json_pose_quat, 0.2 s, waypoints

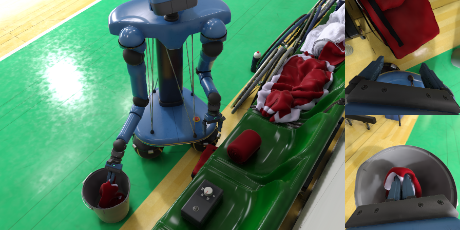R 494 -444 285, 69 -38 -62, -34 -92 18, 9. L 287 200 383, 31 -7 -95, 22 -97 14, 94. Camera 1536 -186 1997, -66 8 -75, 14 99 -2
{"right": {"position": [0.494, -0.444, 0.285], "rotation": [0.157, 0.892, -0.120, 0.407], "gripper": 0.009}, "left": {"position": [0.287, 0.200, 0.383], "rotation": [0.053, 0.980, 0.118, 0.151], "gripper": 0.094}}

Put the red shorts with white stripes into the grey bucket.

{"right": {"position": [0.494, -0.444, 0.286], "rotation": [0.160, 0.889, -0.122, 0.411], "gripper": 0.056}}
